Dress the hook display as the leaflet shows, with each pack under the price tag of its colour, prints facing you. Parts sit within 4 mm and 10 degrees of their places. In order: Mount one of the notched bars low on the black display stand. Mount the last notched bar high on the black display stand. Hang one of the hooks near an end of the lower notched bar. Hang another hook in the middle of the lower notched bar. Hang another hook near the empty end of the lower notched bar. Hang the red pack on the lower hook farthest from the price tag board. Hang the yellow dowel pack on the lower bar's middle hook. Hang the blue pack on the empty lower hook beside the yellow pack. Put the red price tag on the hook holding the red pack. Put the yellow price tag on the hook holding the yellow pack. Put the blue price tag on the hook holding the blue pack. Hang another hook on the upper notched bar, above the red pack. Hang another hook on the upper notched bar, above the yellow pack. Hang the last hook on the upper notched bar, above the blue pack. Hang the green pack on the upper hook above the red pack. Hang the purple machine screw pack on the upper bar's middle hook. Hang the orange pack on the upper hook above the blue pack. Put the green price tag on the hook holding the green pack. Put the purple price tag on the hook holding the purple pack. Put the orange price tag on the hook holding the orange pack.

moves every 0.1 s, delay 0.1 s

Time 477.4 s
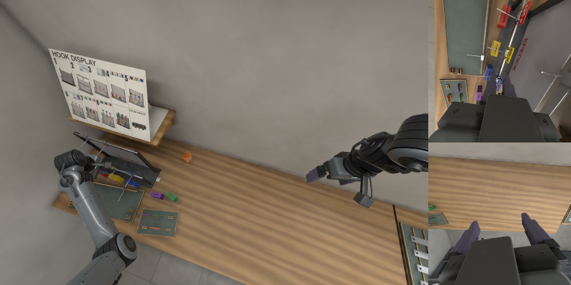C562 R591633286500600500600500493094e627527232 L369696312494599516519486597017e425650230 E504562

L495556478494501502500e483502478
L495557482493501502500e478499486
L494556488493500502500
L495553493494500502500
L496539499497500502500
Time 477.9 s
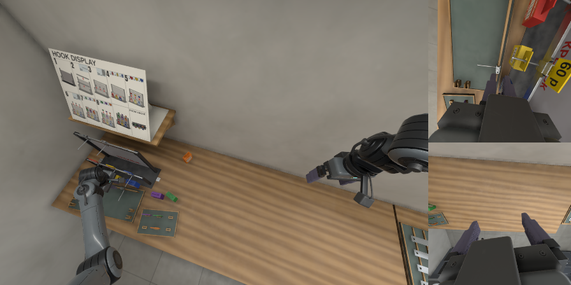C562 R591633286500600500600500493094e627527232 L366729303489599503520499598017e414649225 E504562

L497525502499500502500
L498513502
L499505501
L500501501
hold
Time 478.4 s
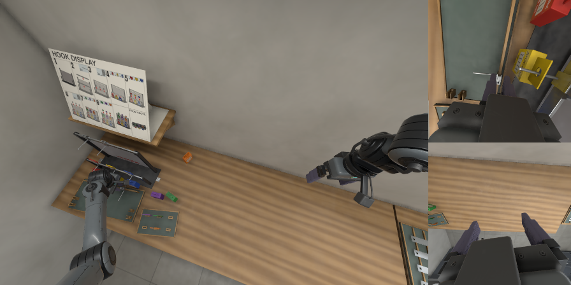C562 R591633286500600500600500493094e627527232 L365734304488599503520500598017e412647228 E504562

hold
hold
hold
L500505500
L500510500
L500512500
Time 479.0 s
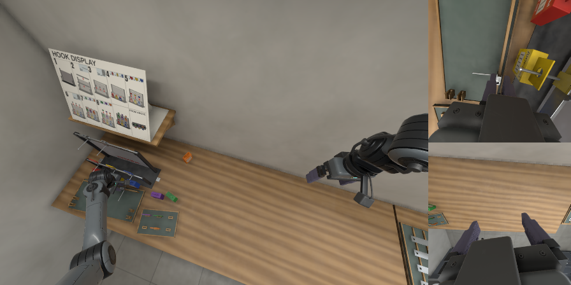C562 R591633286500600500600500493094e627527232 L365736304488599503520500598017e412647229 E504562

L500511500
L500506500
hold
hold
L500500500499501500483
hold
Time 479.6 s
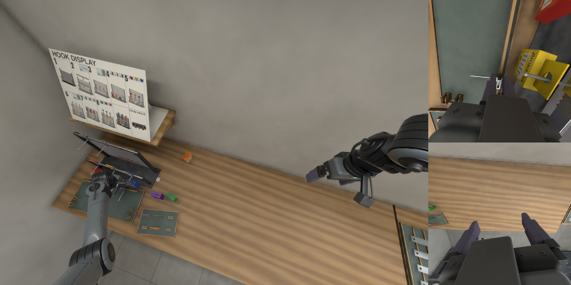C562 R591633286500600500600500493094e627527232 L365739304488599502521500598017e411646231 E504562

L499500501500500500500
hold
hold
hold
hold
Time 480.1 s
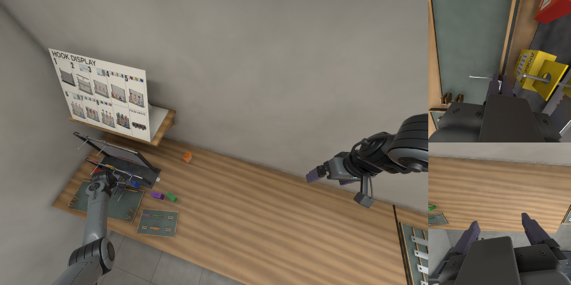C562 R591633286500600500600500493094e627527232 L365739304488599502521501598008e411646231 E504562

hold
L501492500
L501484500
L500478500
L499473500
L501466500501500501500
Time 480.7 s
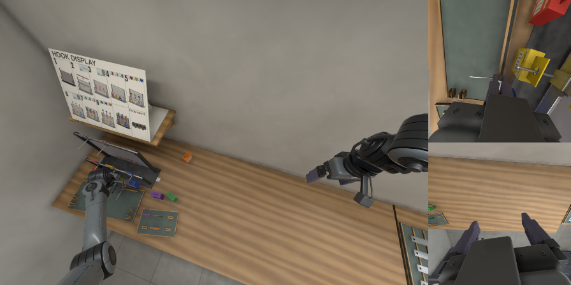C562 R591633286500600500600500493094e627527232 L365728304488599502521500598008e413648227 E504562

L504460502503500503500
L506454505504500506500
L507449508505500508500
L508447512506500509500
L509447514506500508500
